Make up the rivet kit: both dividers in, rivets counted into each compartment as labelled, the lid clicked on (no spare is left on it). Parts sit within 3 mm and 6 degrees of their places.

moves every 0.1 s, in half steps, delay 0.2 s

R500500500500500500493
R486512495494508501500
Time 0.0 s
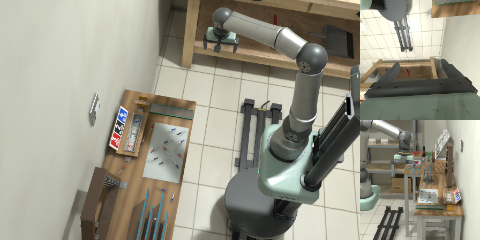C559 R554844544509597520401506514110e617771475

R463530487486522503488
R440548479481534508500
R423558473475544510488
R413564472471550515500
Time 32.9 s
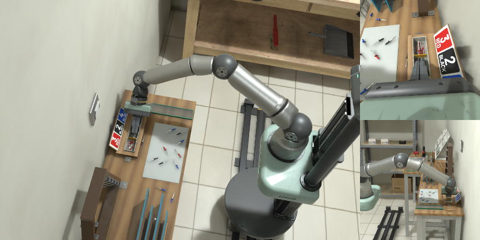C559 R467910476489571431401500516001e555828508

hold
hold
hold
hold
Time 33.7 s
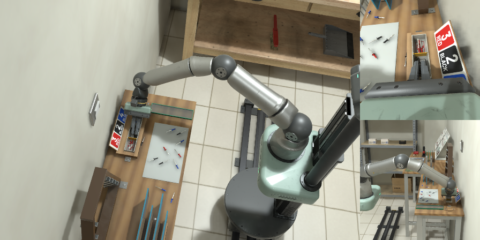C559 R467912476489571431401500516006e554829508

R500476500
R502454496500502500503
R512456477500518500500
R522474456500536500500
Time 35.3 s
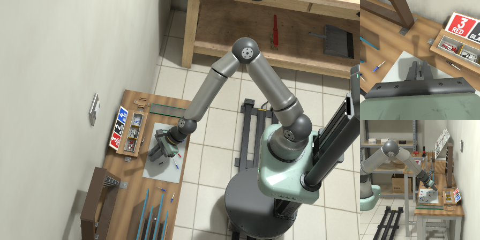C559 R486909446439574471457500590015e571807511

R500512498500498500500
R500524498
R498524500500498500500
R500514500
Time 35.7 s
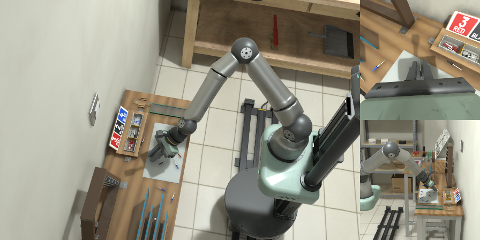C559 R486910445440574471456500590015e571808512

R500506500
hold
hold
R500500500500500500485
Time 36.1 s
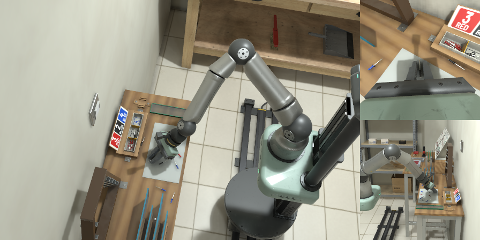C559 R486913446440574470456500590015e569812514

hold
hold
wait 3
R493474511500490500500
R482450522500476500500
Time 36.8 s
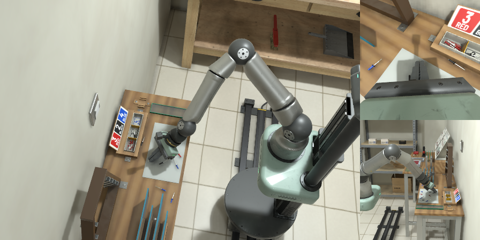C559 R486913446440574470456500590001e569812514

R467452537498462502500
R456466550498450502500e498464438
R453478561498442502500e477506470
R456490564498438502500e458544502
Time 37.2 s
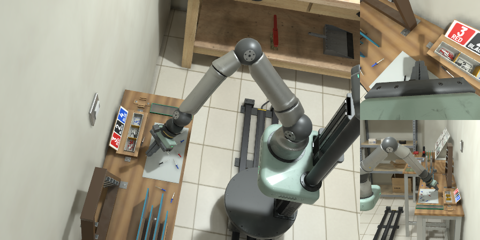C559 R482906450445573460441500581001e572801504

R454500568498436500500
R454506568498436500500
R461512558498446500500
R472518547498460500500
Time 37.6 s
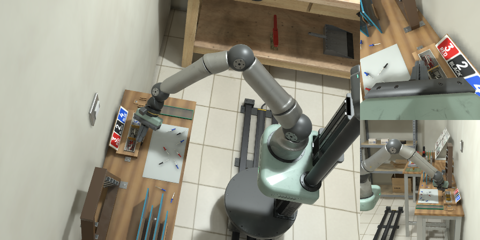C559 R471903465468572439411500546001e564808502

R484512526498476500500
hold
hold
R500498500
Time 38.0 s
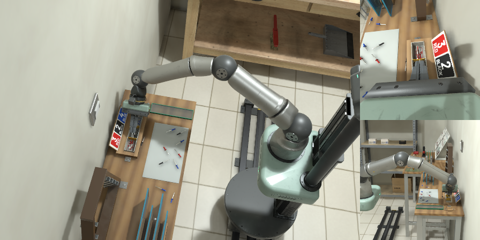C559 R465906475489572431401500516001e554827505

hold
R500508500
R500520500
R500522502
